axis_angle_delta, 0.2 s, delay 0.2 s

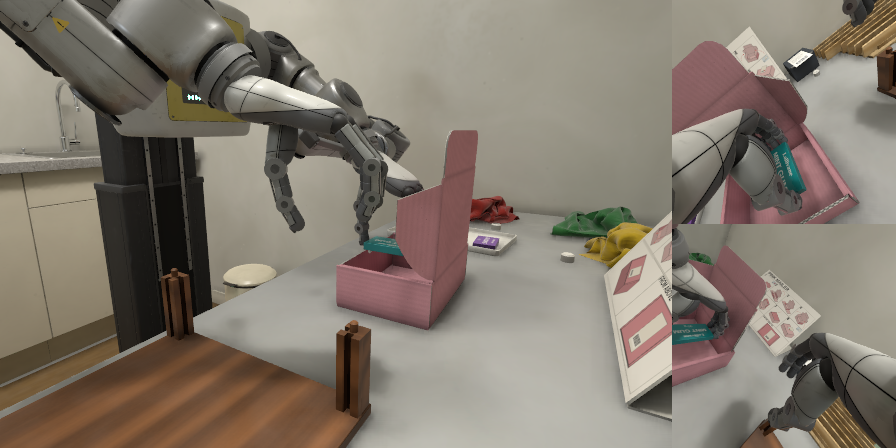R 590 -270 953, 19 8 -98, 89 41 21, 55, tips 13 15 134, 25 87 135, 7 86 135, -12 88 132. L 571 -62 864, 0 0 -100, -100 -1 0, 75, tips 11 -5 134, 25 -96 135, 7 -96 135, -11 -97 131. Base. Camera 798 -604 1037, -50 83 -24, 86 51 1

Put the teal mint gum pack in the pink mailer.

right gripper: 5.5; thumb: 0.0 0.0 0.0; middle: 0.0 0.0 0.0; ring: 0.0 0.0 0.0
left position: 0.4 0.2 -6.0; gripper: 6.0; thumb: 0.1 -1.5 0.0; index: -0.1 0.7 0.0; middle: 0.0 0.4 -0.1; ring: 0.0 0.2 0.0
